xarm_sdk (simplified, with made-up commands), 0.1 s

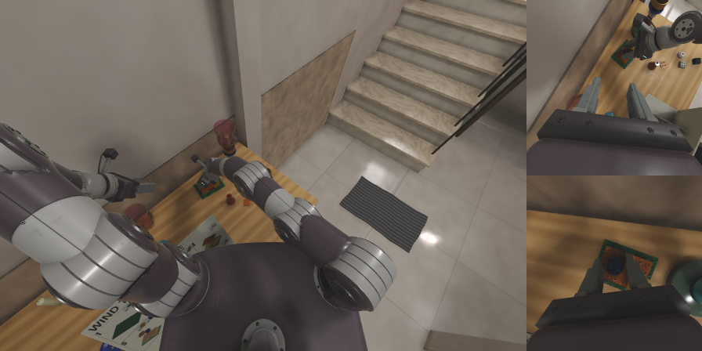R 515 269 63, 22 47 -85, 91 -42 0, 40. L 361 388 306, 50 -21 -84, -39 -92 -1, 48. Base. Camera 12 1 900, 53 -2 -85, -3 -100 0
right.set_servo_cartesian([514.8, 269.3, 62.5, 179.9, -31.3, 65.0])
right.set_gripper_position(366)
left.set_servo_cartesian([361.3, 387.7, 306.2, -179.5, -33.0, -23.5])
left.set_gripper_position(437)
base.move(0.0, 0.0, 0.0)

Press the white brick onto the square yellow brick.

right.set_servo_cartesian([515.6, 264.7, 87.2, 180.7, -31.5, 61.1])
left.set_servo_cartesian([361.0, 388.0, 306.2, -179.5, -33.0, -23.5])
